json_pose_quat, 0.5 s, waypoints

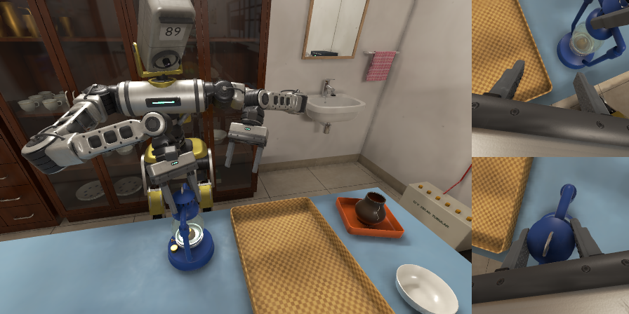R 468 58 200, 44 23 -87, 47 -88 1, 57. L 383 222 238, 55 -34 -76, -53 -85 0, 73. Base. Camera 889 99 581, -84 18 -51, 20 98 1
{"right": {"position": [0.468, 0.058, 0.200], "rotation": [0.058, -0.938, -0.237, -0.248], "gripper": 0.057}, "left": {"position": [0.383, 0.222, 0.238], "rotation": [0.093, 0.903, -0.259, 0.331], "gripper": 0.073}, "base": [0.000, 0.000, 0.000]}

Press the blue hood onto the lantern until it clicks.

{"right": {"rotation": [0.059, -0.937, -0.236, -0.251], "gripper": 0.046}, "left": {"position": [0.385, 0.223, 0.238], "rotation": [0.093, 0.903, -0.258, 0.330]}}
